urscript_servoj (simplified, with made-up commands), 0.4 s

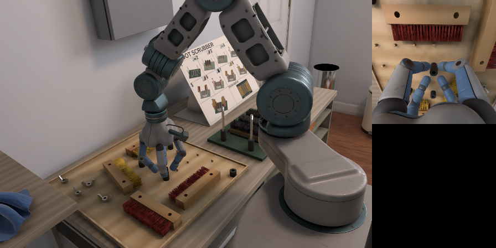R joints 40 -58 24 123 0 33 -25, 497 -9 54, 0 0 -100, 74 67 0, 32, tips 0 -25 158, 26 0 158, 0 25 158, -26 0 157. Torso joints 580. Base. Camera -45 499 584, 58 -67 -47, -78 -62 -8
servoj([0.6985, -1.0078, 0.4186, 2.1453, 0.0033, 0.5813, -0.4328])
rq_move(204)
set_thumb([0.000, -0.025, 0.158])
set_index([0.026, 0.000, 0.158])
set_middle([0.000, 0.025, 0.158])
set_ring([-0.026, 0.000, 0.157])
set_torso([0.580])
set_base([0.000, 0.000, 0.0000])

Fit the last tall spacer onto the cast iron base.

servoj([0.6998, -1.0073, 0.4329, 2.1514, 0.0021, 0.5580, -0.4348])
set_index([0.025, 0.000, 0.158])
set_middle([0.000, 0.026, 0.157])
set_ring([-0.025, 0.000, 0.157])
